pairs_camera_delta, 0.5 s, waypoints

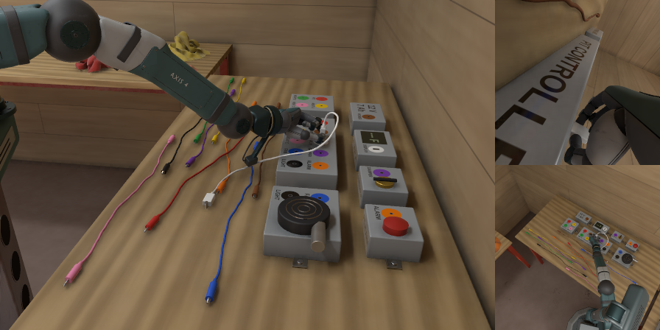R 181 -69 1036, 94 35 4, 17 -54 82, 5, tips 15 34 107, 19 61 108, 6 45 63. Base. Camera 481, 0 -89 -46

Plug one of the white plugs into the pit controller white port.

position x=-2 y=+9 z=+5 rotation rx=-0.2 ry=+0.0 rz=+0.2 grip=-5 thumb thumb_x=+7 thumb_y=+27 thumb_z=-20 index index_x=+6 index_y=-27 index_z=-21 middle middle_x=+0 middle_y=+0 middle_z=+0 | base forward=+0 left=+0 turn_left=+0.0
